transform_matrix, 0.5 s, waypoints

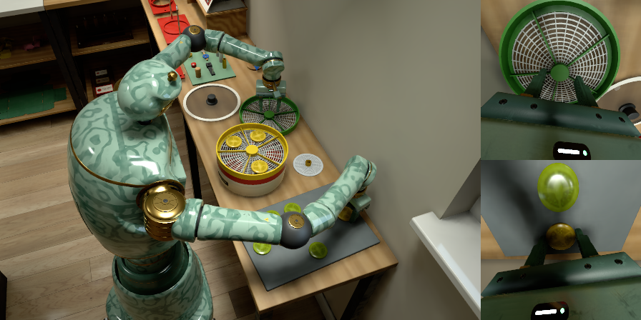R 638 -240 25, 1 1 -100, -25 97 1, 54. L 580 276 58, 0 -1 -100, -93 38 0, 54. Base. Camera 78 -827 1107, 22 63 -75, 94 -33 0
right matrix: -0.968 -0.250 0.010 0.638 -0.250 0.968 0.012 -0.240 -0.013 0.010 -1.000 0.025; gripper: 0.054
left matrix: -0.378 -0.926 -0.003 0.580 -0.926 0.378 -0.006 0.276 0.007 0.000 -1.000 0.058; gripper: 0.054
base: 0.000 0.000 0.000

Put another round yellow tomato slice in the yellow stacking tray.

right matrix: -0.999 -0.035 0.008 0.581 -0.035 0.999 0.014 -0.146 -0.008 0.013 -1.000 0.114
